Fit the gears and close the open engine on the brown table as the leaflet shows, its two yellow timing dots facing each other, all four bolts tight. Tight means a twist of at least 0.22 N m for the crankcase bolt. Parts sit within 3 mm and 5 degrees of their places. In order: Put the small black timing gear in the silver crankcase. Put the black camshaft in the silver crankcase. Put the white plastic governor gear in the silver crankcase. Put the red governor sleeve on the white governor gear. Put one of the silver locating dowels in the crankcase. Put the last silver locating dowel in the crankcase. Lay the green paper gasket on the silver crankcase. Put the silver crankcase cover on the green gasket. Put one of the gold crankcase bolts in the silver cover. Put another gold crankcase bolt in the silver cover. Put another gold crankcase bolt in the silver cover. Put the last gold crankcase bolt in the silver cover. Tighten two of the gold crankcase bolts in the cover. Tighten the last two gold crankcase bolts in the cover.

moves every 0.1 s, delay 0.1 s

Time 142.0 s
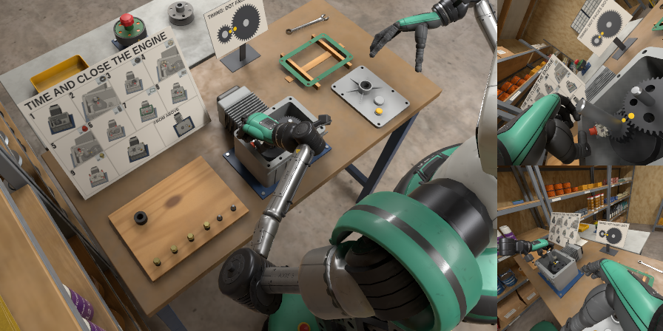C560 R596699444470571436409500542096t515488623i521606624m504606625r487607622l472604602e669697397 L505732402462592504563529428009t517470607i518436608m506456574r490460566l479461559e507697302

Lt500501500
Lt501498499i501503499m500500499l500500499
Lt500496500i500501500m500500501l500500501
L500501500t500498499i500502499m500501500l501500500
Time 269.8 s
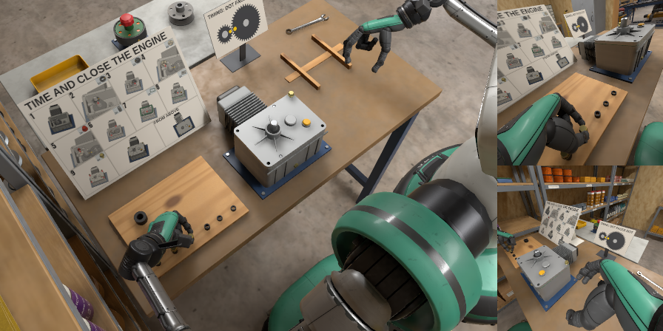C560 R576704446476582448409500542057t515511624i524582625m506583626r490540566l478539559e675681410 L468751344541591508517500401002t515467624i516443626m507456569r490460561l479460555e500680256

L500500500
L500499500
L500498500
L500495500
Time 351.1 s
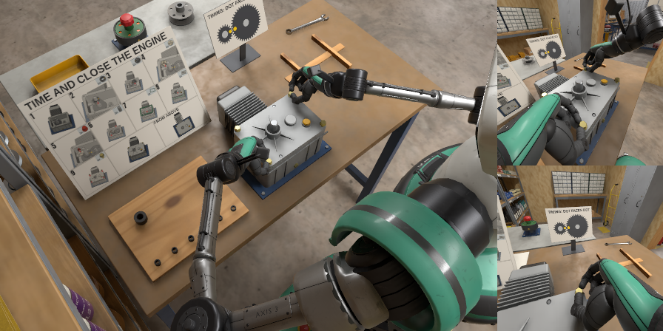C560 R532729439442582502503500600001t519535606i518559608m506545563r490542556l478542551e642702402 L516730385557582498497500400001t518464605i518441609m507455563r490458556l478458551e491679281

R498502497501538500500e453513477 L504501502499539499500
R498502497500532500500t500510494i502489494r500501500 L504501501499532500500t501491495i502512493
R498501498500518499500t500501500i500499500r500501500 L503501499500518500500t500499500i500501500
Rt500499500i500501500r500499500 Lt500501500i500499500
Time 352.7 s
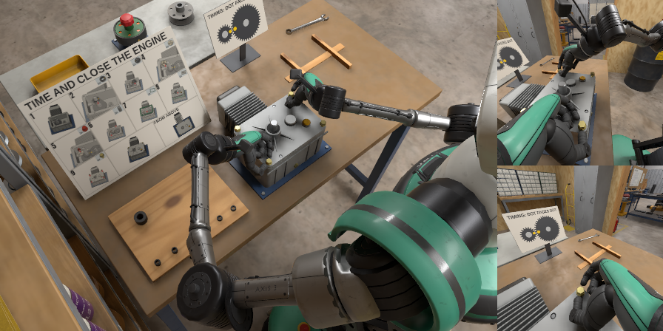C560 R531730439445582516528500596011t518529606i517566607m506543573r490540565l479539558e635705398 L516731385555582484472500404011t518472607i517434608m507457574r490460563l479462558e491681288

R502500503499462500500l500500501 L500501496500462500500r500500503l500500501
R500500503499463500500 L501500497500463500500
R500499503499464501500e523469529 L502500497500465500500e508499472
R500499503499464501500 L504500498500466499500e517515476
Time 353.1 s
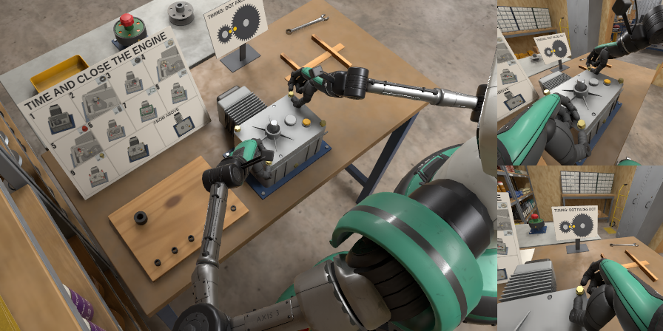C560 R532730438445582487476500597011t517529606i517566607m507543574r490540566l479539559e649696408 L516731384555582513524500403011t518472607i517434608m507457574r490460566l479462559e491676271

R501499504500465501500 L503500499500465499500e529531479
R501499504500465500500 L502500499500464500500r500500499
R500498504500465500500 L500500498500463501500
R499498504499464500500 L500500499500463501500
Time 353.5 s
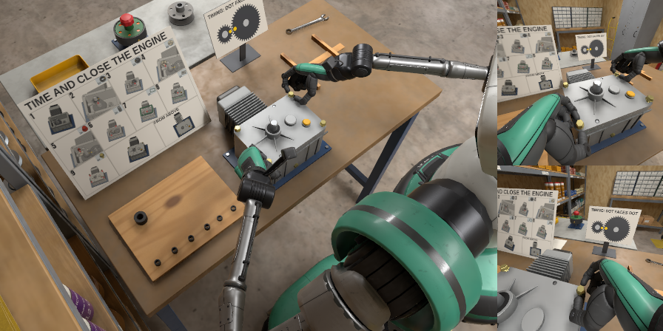C560 R532730437458582462433500574011t517529606i517566607m507543574r490540566l479539559e652684419 L517731384544582537566499424011t518472607i517434608m507457574r490460566l478461559e501685263

R498499503499463501500 L500500499500462500500
R497498502499463501500 L500501499500462500500
R497498501500463501500 L501502499499461500500
R497498500500464501500t500503500i500498500 L502501499499464500500t500497500i500503500
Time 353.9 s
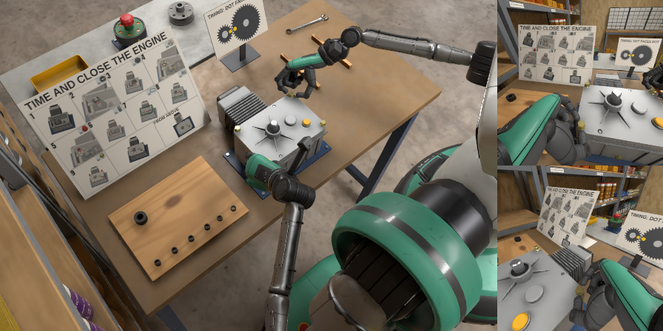C560 R532730438482582446406501533011t517529606i517566607m507543574r490540566l479539559e640681423 L517731384520581555594500466011t518472607i517434608m507457574r490460566l478461559e520702264

R498498499500476501500t500505500i501495500 L502501499499476500500t500495500i501505500
R499499499500490500500 Li501505500
Ri500495500 L501502500499497500500i501505500
Ri500495500 L501501500499499500500i500505500e498500503
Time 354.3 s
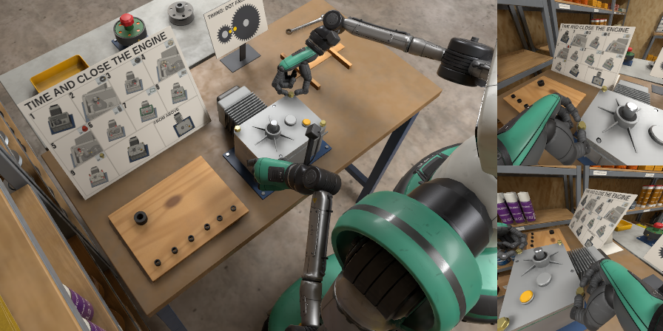C560 R532729438500582442400499499005t518533606i518562608m507543574r490540566l479539559e626679423 L516731384501581558600500499005t518468607i518438608m507457574r490460566l478461559e534710272

Rt500501500i500501500 Lt500499500i500505500
Rt500502500i500501500 Lt500498500i500500499
Lt500495497i501507496m500500499r500500499
Rt500502498i501495498m500500499r500500499 Lt501488493i503513492m500500497r500500497l501499498
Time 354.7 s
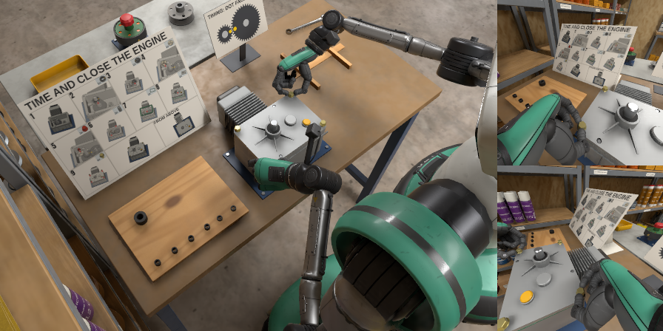C560 R532729438500582443400500499003t518534606i518561608m507543574r490540566l479539559e625679423 L516731384500582558600500500003t518467607i518440609m507457574r490460566l478461559e534710273

Rm500500498r500500498l500501499 Lt502483489i504519488
R500501500500503500500m500500497l500501498 L500500500500503500500m500500497r500500497l501499497
R501501501500515500500t500502499i500495498m500500497r500500498 L499500501500515500500t503483490i503521486m500500497r500500497
R503501501500528500500t500503499r500501498l501500498 L498501501500528500500t503483491m500500497r500500497l500500498
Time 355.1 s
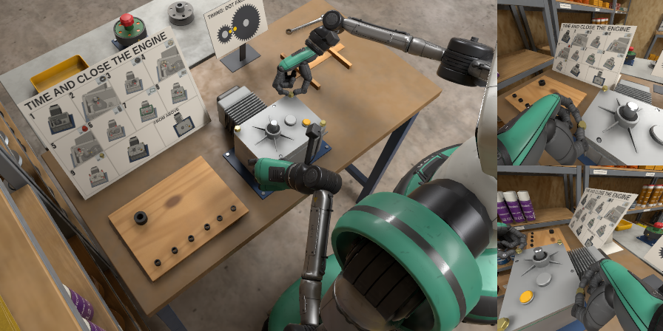C560 R532729438500582443400500501002t518535605i519559607m507543572r490540564l478540558e626679423 L517731384501582558600500499002t517465605i519440609m507457571r490460563l479460557e533709272

R504501500500536500500t501505499i501495499m500500498r500501498 L498501501500536500500m500500497r500500497l500500498
R504501500500538500500i501494498 L499501501500538500500e447463480
R504502499500537500500t500505498i501493497r500500499l500500499e539499496 L499502502500538500500m500500497r500499497l500499498
R504502498500536500500t500506497m500500499r500500499e529506491 L500502502499537500500
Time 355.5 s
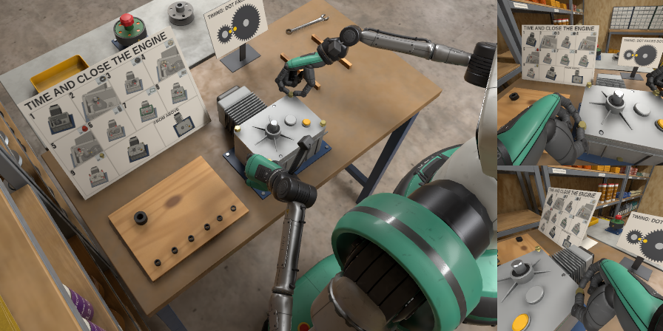C560 R532729438475582449410500543001t518535606i519559608m507543569r490541562l479540556e644681423 L516731384525582552590500457002t517465605i518440609m507457567r490460559l479460554e517699264

R504502497499536500500t500507497i501492496e520515485 L501502502499537500500t503485492m500500497l500499498
R503502496499536500500r500500499l500501499e511524479 L501502502499537499500m500499498r499499499
R502502496500536500500t501507496i502491495m500501499e501529476 L501502502500536499500
R502502497500535500500t501508496i502490495r500501499 L501502502500535500500
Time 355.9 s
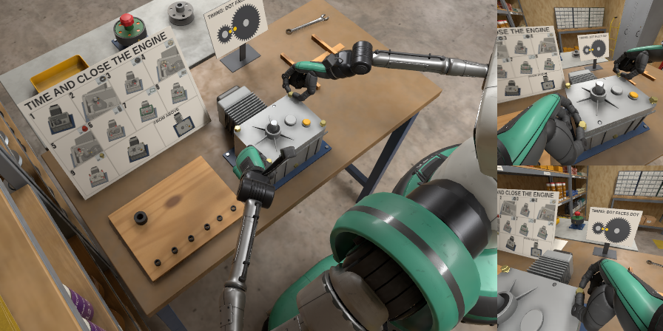C560 R532729438454582466442500581001t518535606i518560608m507543569r490541561l479540555e653685418 L516731384547582532557500418001t517464605i518440609m507456564r490459557l478459552e498682264

R502502497500536501500i502489494m500500499l500500499 L502502502500535500500t503485492m500499499r500499499l500499499
R501501497500537500500t501509496m500500499r500500499 L502502502500536500500
R501501496501538500500 L502502502500538499500
R500501496501538500500t500510494i502488493m500500499r500500499e462522474 L503502502500539499500
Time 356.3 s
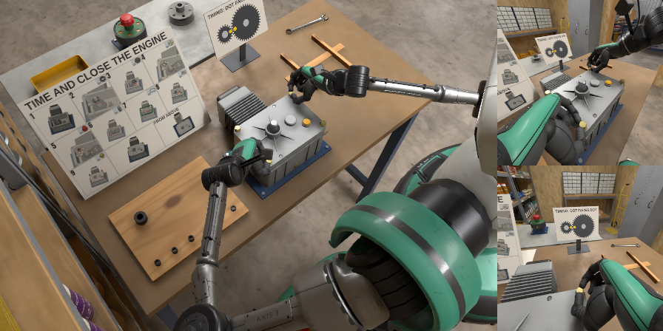C560 R532729439443582493487500599001t519535606i518559608m507544567r490542560l478541554e648698407 L516731385557582507512500401001t518464605i518441609m507455562r490458556l478458551e491678274

R499501497500538500500e457516477 L503501502500539500500
R499501497500538500500m500500499r500501499l500500499 L504501501500538500500t502486493i504518488r500499500
R499501497500528500500t500505498i501494497 L503501500500528500500t501493497i502509495
R500500498500514499500t501500500i500501500m500500501r500500501l500500501 L503501499t500501500i500501500r500501500
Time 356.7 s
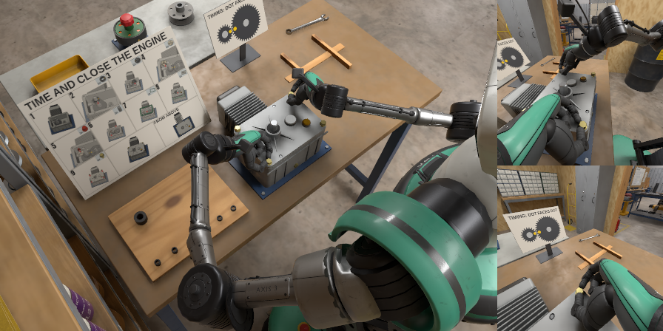C560 R532729439447582522539500592001t518535605i518559608m507544566r490542559l478540554e632705397 L516730385553582477461500408002t518464605i518441609m507455562r490457556l478458551e492682293

Rt501499500m500500501r500499501l500500501 Li500499500r500501500
R500500499t501498501i500502500 L502501498500501500500t500502501i500498500
Rt500497500i499503500 Lt500503502i499497500
Rt500496500i499504500 L501500499t500505501i499496500
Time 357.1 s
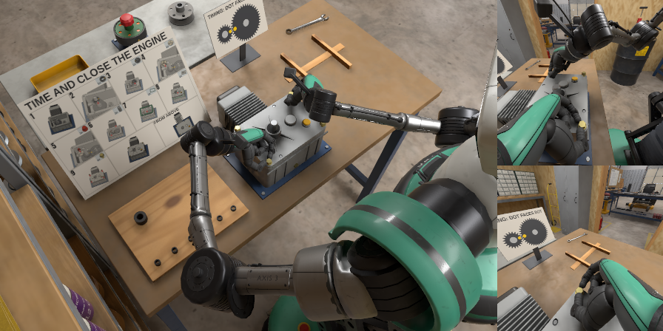C560 R532729439450582529550500587003t519534606i518561608m507544567r490541560l478540554e627705395 L516731385550582471450500413003t518466605i518439609m507455562r490458556l478458551e492682297

Rt499496500i499505500m500500503r500500502l500500502 Lt500505501i499495499m500501505r500501504l500502504
Rt499497501i500503500m500499505r500499504 Lt500503500m500502507l500501503
Rm500500505r500499505 Li500499499m500501508r500501507l501502505
Rm500500504r500499503l500500502 Lm500500506l501500503
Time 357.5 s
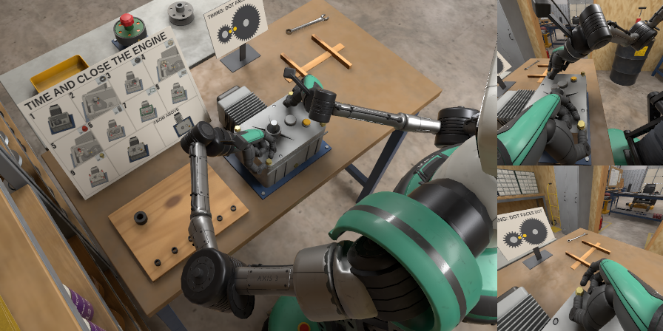C560 R532729439450582528550500587010t518529606i517566608m507543571r490541563l478540556e627705395 L516731384550582471450500413011t518471607i517434608m507457568r490459560l478459554e492682297

Rr500500502 Lm500500504r500500504l500500503
Lm500500503r500500502l500500502
Rl501499502 Lr500500502l500500503
hold
Lr500500501l501501503
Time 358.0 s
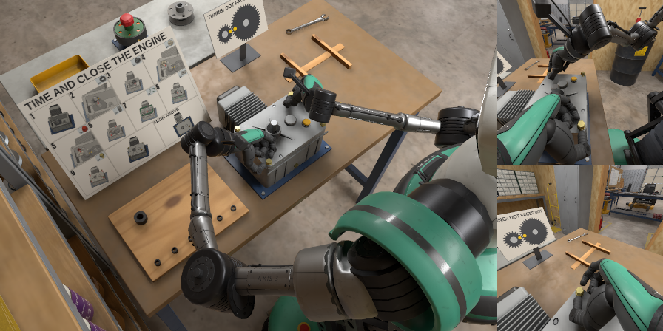C560 R532729439450582528550500587011t518529607i518566608m507544574r490540565l478539559e627705395 L516731384550582471450500413011t518471606i517434608m507457574r490460566l478460559e492682297

R500500500500496500500 L500500500500496500500
R501501501500483501500 L500501499500483500500r500500501
R502500502500470501500e540492519 L500501497499470501500
R503500502500464500500 L500501496499463500500
R502499501500462500500 L500501496500462500500r500500499l500500499
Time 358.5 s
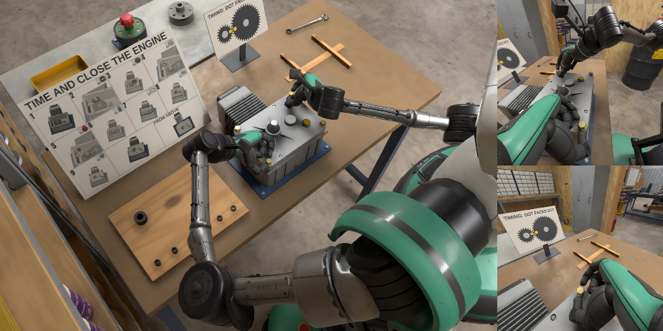C560 R531730439445582518531500595011t518529607i518566608m507544574r490540566l479539559e635704398 L516731385554582482469500405011t518471606i517434608m507457574r490460567l479461561e492682289

R501500502499462500500 L500501496500462500500
R500499503499462501500e532472528 L501501496500462500500
R500499503499464501500 L502500497500464499500
R501499503499466501500 L503500497501467499500
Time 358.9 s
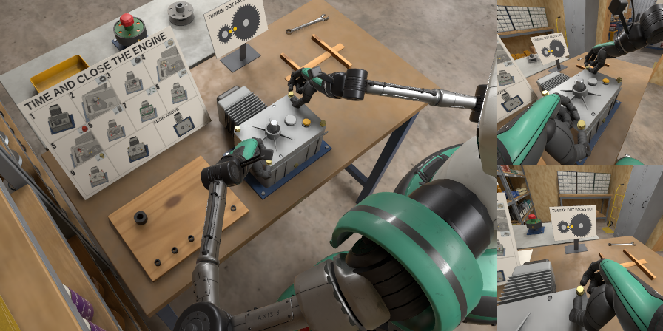C560 R532730438444582488479500598011t518529607i518566608m507544574r490540566l479539559e649696408 L516731384555583511521499402011t518471606i518435607m507457574r490460566l479461560e492677272

R501499503499466500500 L503500498501467499500e523523479
R500499503499465500500 L502500498500465500500
R500499504500465500500 L501500498500463500500
R499499504500465501500 L500499499500463501500
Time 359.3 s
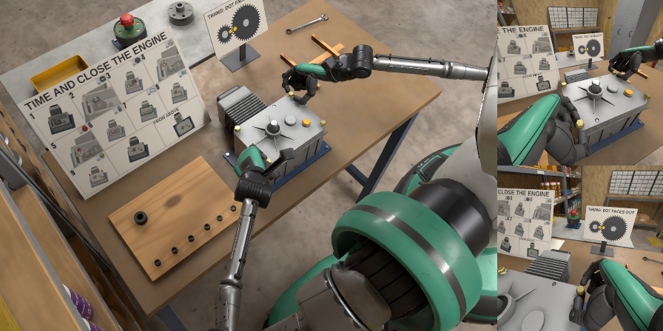C560 R532730438457582463436501577011t518529607i518566608m507544574r490540566l479539559e652684419 L517731384545582536563499422011t518471606i517434607m507457574r490460566l479461560e499683263

R499499504499464501500 L501500499500463501500
R498498502499463501500 L501501500500462500500
R497498501499462501500 L501501499499461500500
R496499500500462501500t500501500i500499500 L502501499499462500500t500499500i500501500
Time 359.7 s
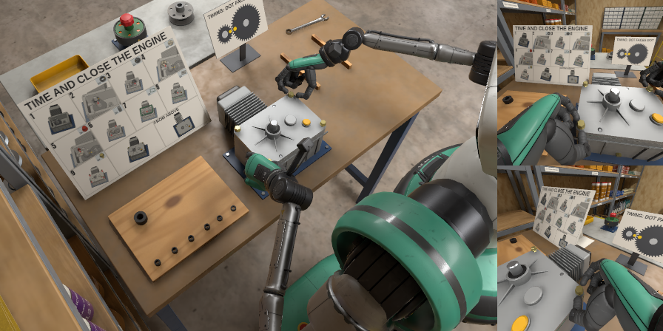C560 R532730438479582446407501537011t518529607i518566608m507544574r490540566l479539559e642680423 L517731384522581554593500462011t518471606i517434608m507457574r490460566l479461560e517700264

R497499499500472501500t499505500i500495500 L502501499499472500500t500495500i501505500
R499498499 L501501500499486500500
R501500500501497499500t500503500i501495500 Li501505500
Ri501495500 Li500505500
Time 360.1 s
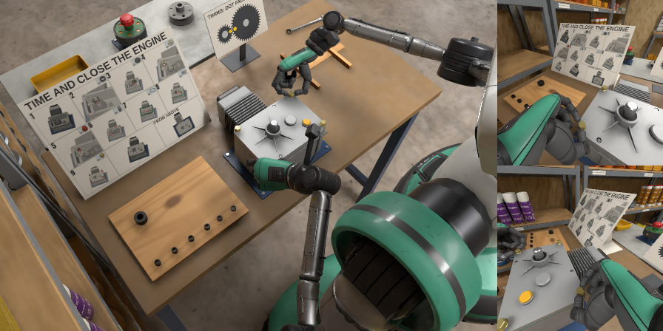C560 R532729438500581442400499500005t517533607i518562608m507544574r490540566l479539559e626679423 L516731384501582558600500500004t518467607i518439608m507457574r490460566l479461560e533709273

Rt500501500i500499500 Lt500504500i500505500
Rt500502500 Lt500498498i500504498l500500499
Rt500500499i500497498 Lt501490494i502510493m500500497r500500497l500500497
R501500500t501507496i502490495m500500498r500500499l500500499 Lt502483491i503515489
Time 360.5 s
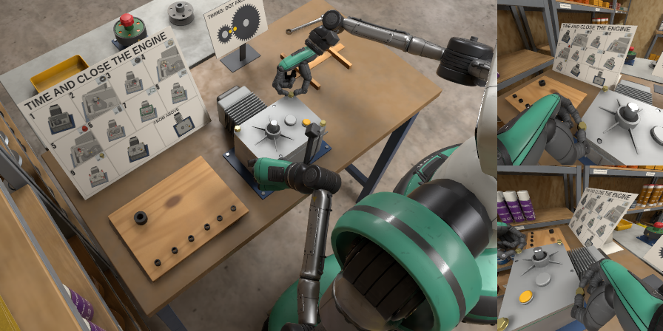C560 R532729438500582443400500500004t517534607i518561609m507544574r490540566l479539559e625679423 L516731384500582557600500500004t517468606i518441608m507457574r490460566l479461560e533709273

Rt502514491i503484490m500500497r500500497l500500497 Lt502483491i504517489m500500497r500500497l501500497
Rt502518489i504481488m500500497l501500497 Lt502482490i504519488m500500497r500500497l501499497
R501500500500510500500m500500497r500500497 L500501500500510500500m500500497r500500497
R502500500500525500500i502480487m500500497r500500497l501501498 L499501500500525500500m500500497r500500497l500500498e466481479
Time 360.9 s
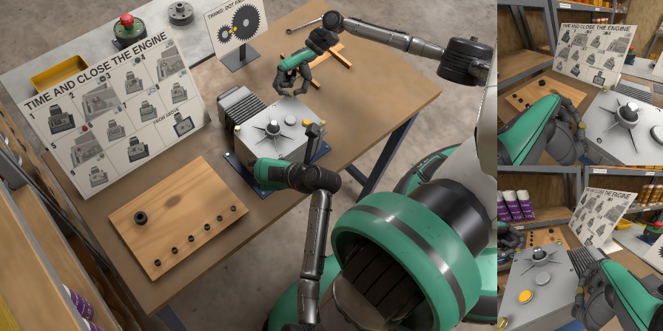C560 R532730438500582443400500500003t517534606i521561609m507544571r491540563l479539557e625679423 L516731384500582557600500500003t517466606i518441608m507457570r490460562l479461556e533709273

R504500500500535500500t503518490i503480487m500500497l500500498 L499501501500535500500m500500497r500500497l500500498
R504501500500538500500m500500497r499500497l500500498 L499502502500538500500
R504501499500537500500m500500497l500500498 L500502502500537500500t502485492i504519487m500500497r500499498l500499498e450461485
R504501498500535501500m500500497r500501497l500501498e531502493 L501502502500536500500
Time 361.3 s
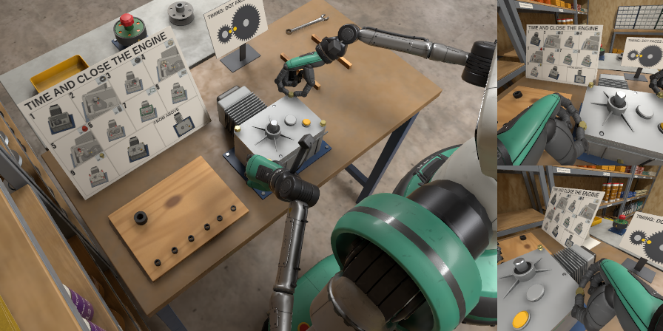C560 R532729438478582448408501540003t517533607i518560609m507544567r490540560l479540554e643681423 L516731384523582553592500460001t517465605i518441609m507457566r490460558l479460553e517700264

R504502497500534501500e522511488 L501502502499536499500
R503502497500534500500m500501498l500501498e514519482 L502502502499536499500t503485492m500499498r499499499l500499499
R502501497500535500500t503518489r500501499 L502502502499535500500
R502501496500535500500 L502502502500534500500
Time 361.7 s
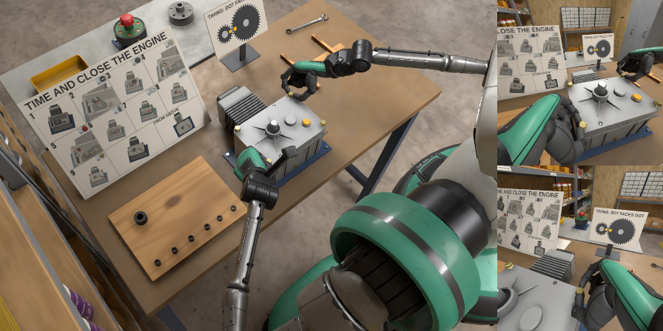C560 R532729438454582467442500581004t517534606i518560609m507544564r490541557l478541551e653686417 L516731384547582532557500418001t517464605i519441608m507456563r490459557l478459552e496680265

R502501496500535501500 L502502502500534500500m500499500r500498499e485490523
R501501496500536501500r499501499l500501500 L502502502500536500500
R500501496500538500500e472529474 L503502502500538499500
R499501496500538500500e464524475 L503502502500539499500
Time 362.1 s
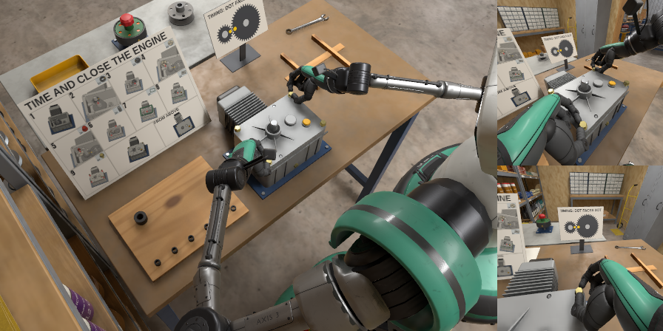C560 R532729439443582489481500598002t518535605i518560609m507545563r490542556l478541551e649696409 L516731385556582510519500402002t518465605i519441608m507455563r490457556l478459551e492677272

R499501496500538500500e459520476 L504502502500538499500
R498501497500538500500e454515476 L504501502500538500500
R498501497500534500500t501511494i503487492 L504501501500534500500t501490495i502514492
R498500498500521500500t500503499i500497499 L503501500500522500500t500497499i500504498
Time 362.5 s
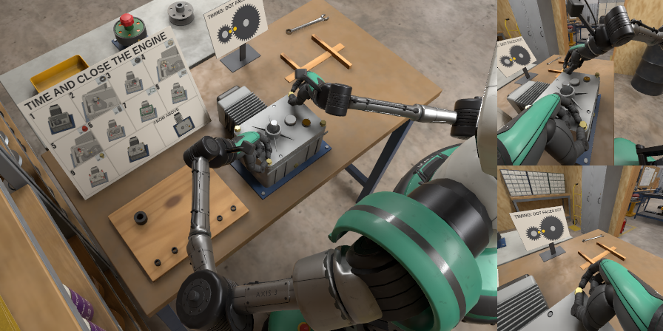C560 R532729439447582522539500592002t518535605i519560609m507545563r490542556l478542551e630705397 L516731385553582478461500408002t518465605i519441608m507455563r490457556l478459551e492682295

Rt500499500i499501500 Lt500501500i499500500
Rt501498501i497503501 L502501497t501502500i497497501
Rt501497501i499503500 Lt501503500i499497501
Rt500497501i499503500 Lt500503500i499496500
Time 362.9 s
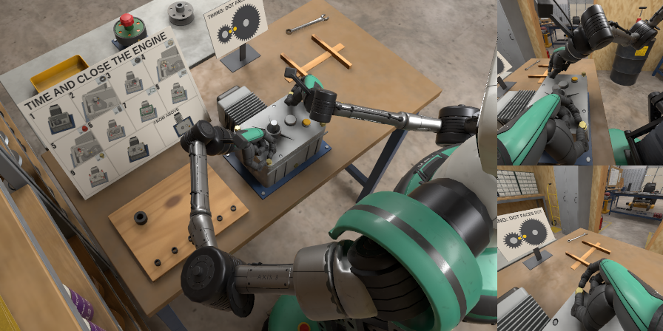C560 R532729439450582529550500587004t519534606i519561609m507545563r490542556l478542551e627705395 L516731385550582471450500413004t518466605i519440609m507455563r490457556l478459551e492682297

Rt499495500i498505500m500499503r500499502l500499501 L500500500t500504501i499494499m500501503r500501502l500501501
R500500500i499504499m500499506r501497503l501498505 Li499495499m500501507r500500504l500501504
Rm500500506r500499506l500499503 Lt500502501i499498500m500502507r500501504l500501503
Ri500500499m499500506r500499504l501499505 Lm499500506r500503506l501501506
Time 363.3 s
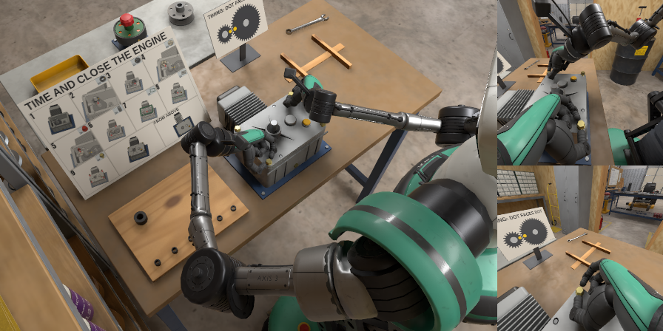C560 R532730439450582529550500587010t518530606i517566609m507544566r490541558l478541553e627705395 L516731384550582471450500413010t518470606i518434608m507456566r490458558l478459553e492682297

R500500500500496500500m499500505r500500503l501499504 L500500500500496500500t500501500m499500504r500503506l501501505
R501500501500483500500r500500502 L500500499500483500500m500500503r500502506l501501506
R502500502500470500500m500500502r500500502l500500502 L499501497500470500500m500500502r500500505
R503499502500463500500r500500502e545486524 L499501495499463500500r500499505l500500503
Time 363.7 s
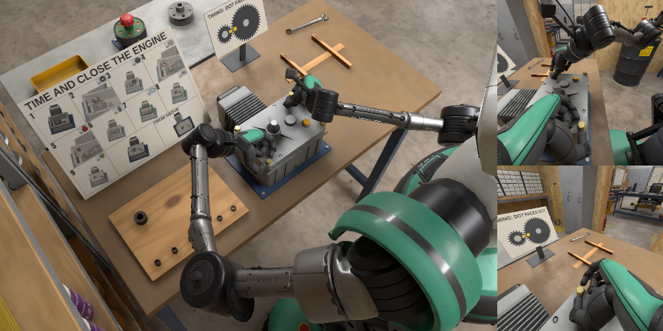C560 R531730439448582524542500591011t518529606i517566608m506544573r490540563l479539558e630705397 L516731385552582476458500409011t518472606i518434608m506457573r490461565l479461559e492682294

R502499502499462500500r500500502l500500501 L500501495499462500500l500499500
R501500502499462500500r500500502 L501502496500462500500l500500499
R500500503499462501500e531472527 L501502497500462499500r500499500l500500498
R500499503499463501500 L501501497500464499500r500499498e507498470
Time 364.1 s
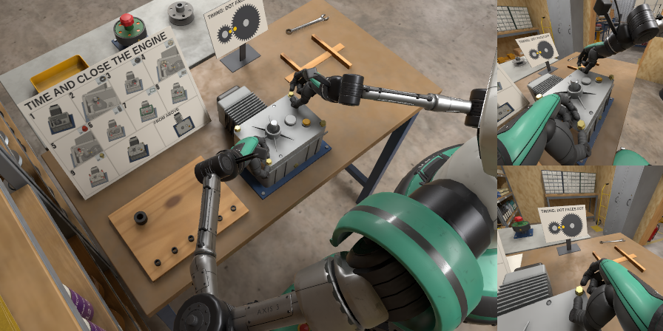C560 R532730438444582492485500599011t518529606i517566608m506543574r490540566l479539559e649695409 L516731384556583508514499401011t518472606i518434608m506456574r490460570l479461561e492677272

R500499503499465501500 L502501497500465499500r500499497
R500499502500465500500 L503501497500465500500r500500498
R500499503500465500500 L503500498501464500500r500501498
R500498504499465501500 L502500499501464500500i499500500
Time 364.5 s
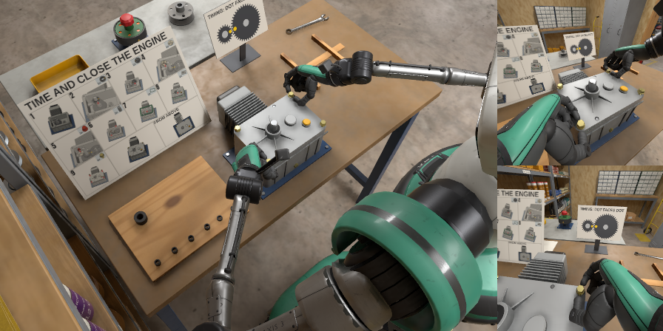C560 R532730438455582466440500580011t518529606i517566608m506543574r490540566l479539559e652683420 L517731384547582533559499419011t518472606i518434608m506456574r490459568l479461560e499683263

R499498504499466501500 L501500499500464500500
R498498503500465501500 L500500499500464501500
R497499502500463500500 L501500499500463501500
R497498501499462501500 L502500499500462500500
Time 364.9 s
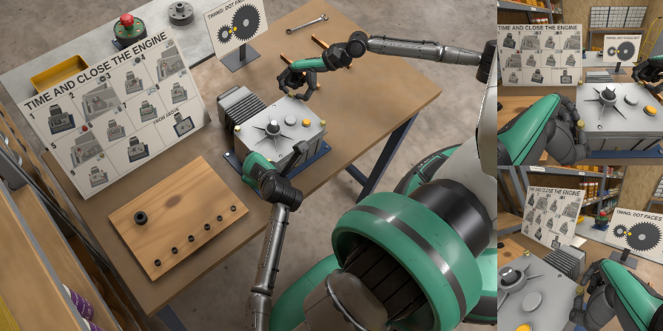C560 R532730438476582448410500543011t518529606i517566608m506543574r490540566l479539559e642680423 L517731384525582552590500456011t518472606i517434608m506456574r490460567l479461560e516699264

R497498500499463501500t500501500i500499500 L502500499499462500500t500499500i500501500
R498498500500473501500t500505500i501495500 L502500500499471500500t500495500i501505500
R498499500500487500500
R500500500i501495500 Li501505500
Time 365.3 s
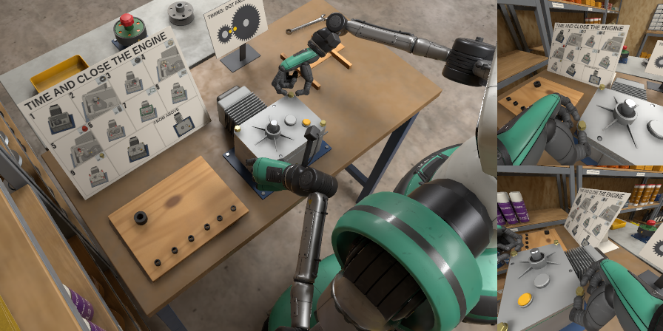C560 R532730438498582442400499503009t518530606i518565608m506543574r490540566l479539559e627679423 L517731384503582558600499497009t518470606i518436608m506456574r490460566l479461560e530709272

Ri500495500 L500500499i500505500
R501500499501500500500i500495500 Lt500499500i500505500
Rt500501498i500495497r500500499 Lt500498500i500500499
Rt501509495i502489493m500500497r500500497l500500498 Lt500500499i501502498
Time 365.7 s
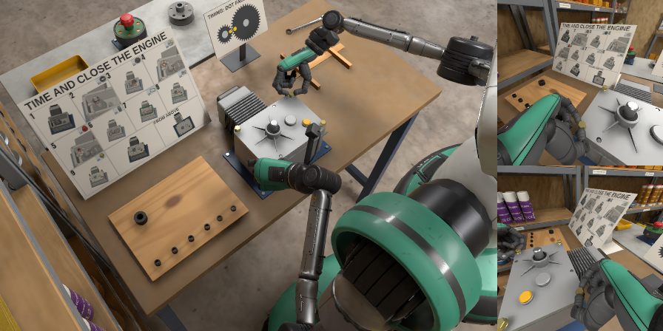C560 R532729438500582443400500500003t518533606i518560609m506543574r490540566l479539559e625679423 L516731384501582557600499500003t518467606i518440609m506456574r490460566l479461560e531709273

Rt502515491i504483488 Lt501493496i502509495m500500498r500500498l500500498
Rt502515492m500500497r500500497l501500497 Lt501486492i503516491m500500497r500500497
Rt502517491i504481488m500500497r500500497 Lt501487493i502515492m500500497r500500497l501500497
R502501500500510499500m500500497r500500497l501501498 L500500500500510500500i503515491m500500497r500500497
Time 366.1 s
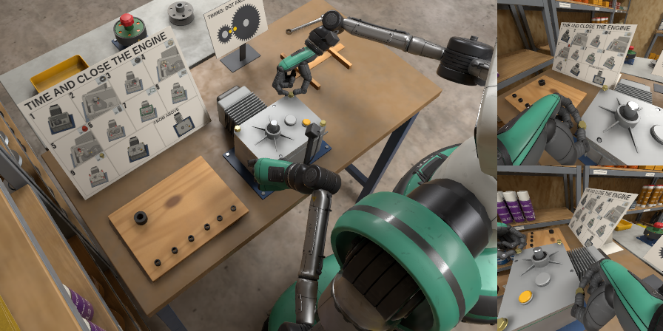C560 R532729438500582443400500500002t518535605i518560608m506544570r490540562l479540557e625679423 L516731384501582557600499500003t518466606i519440608m506456572r490460564l479461558e531709273

R503501500500525499500m500500497r500500497l500500498 L499500501500524501500m500500497r500500497l501499498e467481480
R504501499500535500500m500500497r500500497l500500498 L498500502500535501500t503488495i498517489m500500497r500500497l500500498
R505502499500538500500 L499502501500538500500t504486494i504518488m500500497r500500497l500500498
R505502498500537500500m500500497r500501498l500501498 L500501502500537499500t503485493i504519488m500500497r500500497l500500498
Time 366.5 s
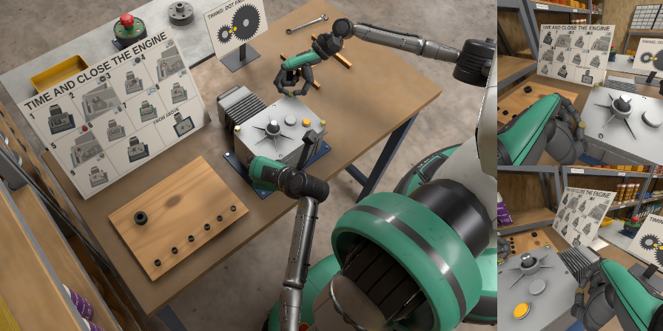C560 R532729438481582446406500533002t518535606i518560609m506544566r490540559l479540554e642680423 L516731384519582554594500466001t517465604i519440609m506456568r490460561l479460555e516699264

R504502497500535500500e532501494 L500501502500536499500i504519487m500500497r500499497l500499498
R504502497500534500500e523510488 L501502502500536499500i504519487m500500497l500499498
R503502496499535500500m500501498r500501499l500501498 L502502502500536500500m500499498l500499498
R502502496500535501500 L502502502499535500500m500499498r499499499
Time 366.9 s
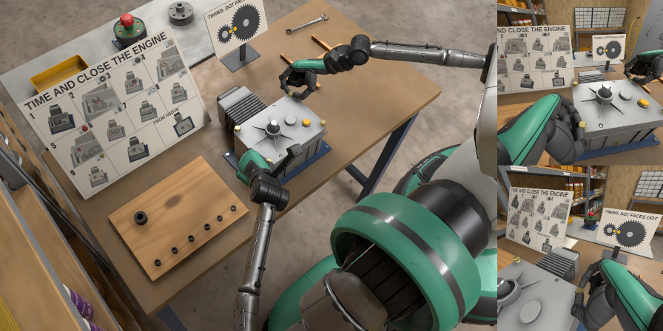C560 R532729438458582462433500574002t519535606i519560609m506544564r490541557l478541552e652683420 L516731384543582538566500425001t517465605i518440608m506456564r490459558l479459552e499683264

R502502496500535501500 L502502502499534500500
R501502496500535500500r499501499 L502502502499534499500
R501502496500536500500 L502502502500536499500r500499499l500499499
R500501496500537500500e473528474 L502502503500538500500
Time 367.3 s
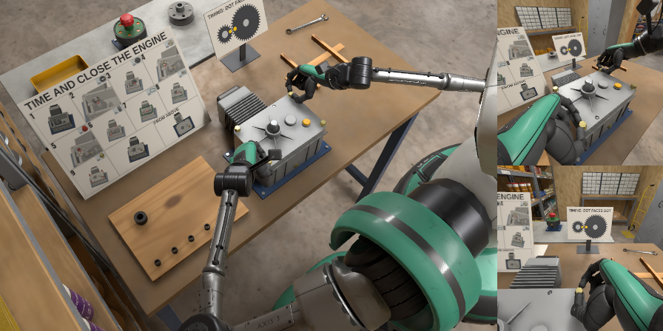C560 R532729439446582482469500595002t519535606i519560609m506545562r490542556l478542551e651692412 L516731385554582517531499405002t518465605i519440608m506455563r490459557l478459551e492676270

R500501496500538500500e466525476 L503502502500538500500
R499501496500538500500e459521476 L503502502500538500500
R498501496500538500500e454517476 L504502502500538499500
R498501497501534500500t500511494i502487493r500501500e456510479 L504501501500535499500t502490495i502513492r500499500
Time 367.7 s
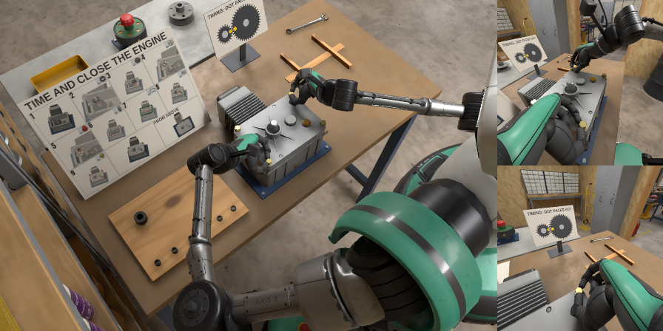C560 R532729439444582512520500598002t519535606i519559609m506545562r490542556l478542551e639702402 L516731385556582488480500402002t518465605i519441608m506455562r490458556l478458551e491680285

R498501498501521500500t500503499i500497499r500501500 L503501500500522500500t500497499i500503499r500499500
Rt500499500i500501500r500499500 Lt500501500i500499500r500501500
Rt501498500r500499500 Lt500502500i500498500r500501500
Rt500497501i500502500 L502501498t500503500i500497500
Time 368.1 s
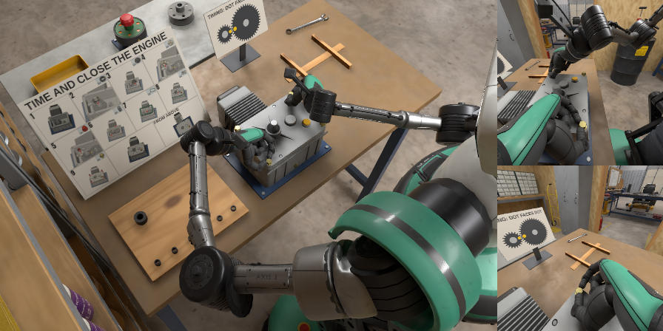C560 R532730439450582529550500587003t519534605i518560609m506545562r490542556l478542551e627705396 L516731385550582472450500413002t518465605i518440608m506455562r490458556l478458550e492681298

Rt500496502i500503500 Lt500503501i500497500
Rt500495501i500506499m500499503r500499502l500499501 Lt500504501i500494500m500501503r500501502l500501501
Rt499497500m500499507r500498503l501498505 Lm500501507r500503503l500501503
Ri499502499m500498507r500499506l500499504 Lt500503501i499496500m500501508r500501506l501503504
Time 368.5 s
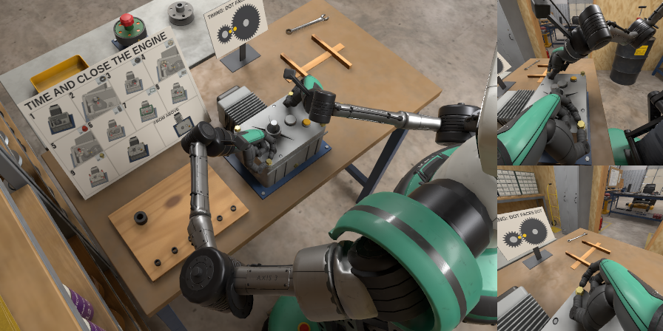C560 R532730439450582529550500587010t519529607i518565608m506544564r490541557l478541551e627705396 L516731384550582471450500413009t518469606i518435608m506456564r490459557l478459551e492681297

Rm500500506r500500504l501498504 Lm500500506r500500506l501502506
Rm500500505r500500502l500499504 Li500501499m500500505r500500505
Rm500501504r500500502l501499504 Lr500500505l500500504
Rr500500502 Lr500500505l500500504
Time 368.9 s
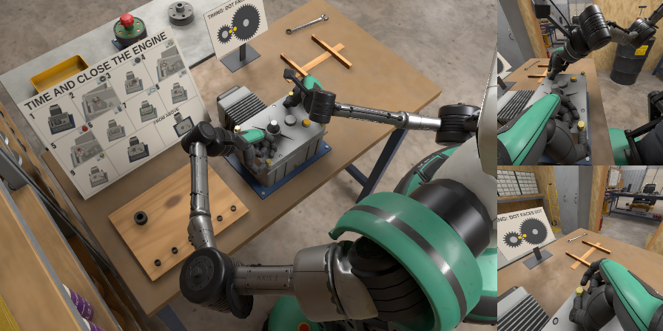C560 R532730439450582529550500587011t518529607i517566607m506543573r490540562l478539557e627705396 L516731384549582472450500413012t518472606i518433608m506457573r490460564l479461557e492681297

Rr500500502 Li500501500r500499505l500500504
Rr500500502 Ll500500503
Rr500500502
R501499501500490500500 L500501499499490499500l501499501
